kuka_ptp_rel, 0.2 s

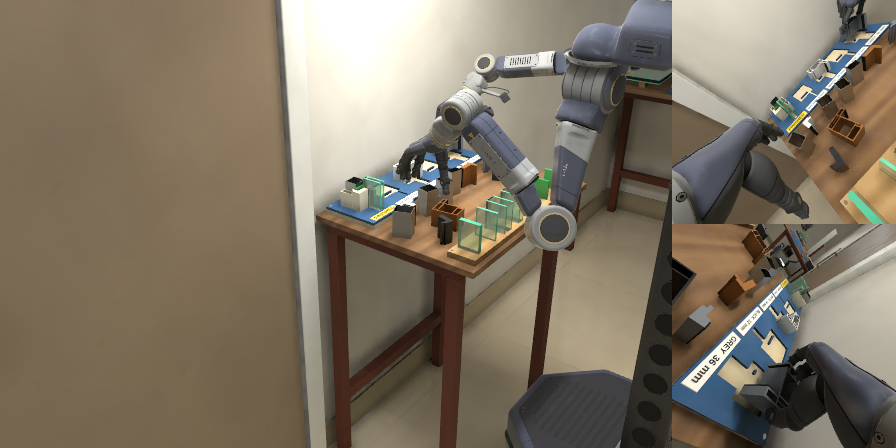R joints 29 68 -79 41 110 -59 -99, 655 -155 72, 32 7 -94, 1 100 7, 42, tips 16 9 124, 16 87 126, 6 45 63, -10 43 56, -22 41 51. L joints 87 33 -55 120 52 -98 -17, 388 338 178, 0 0 -100, -97 26 0, 96, tips 15 12 123, 21 -106 124, 4 -106 125, -13 -107 122, -28 -104 102. Torso joints 647. Base. Camera -464 1627 880, 59 -66 -46, -76 -65 -3

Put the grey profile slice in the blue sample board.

R: PTP_REL {A1 -0.49, A2 -0.63, A3 0.39, A4 -1.29, A5 0.09, A6 -0.31, A7 -1.57}
R: GRIP(27.2)
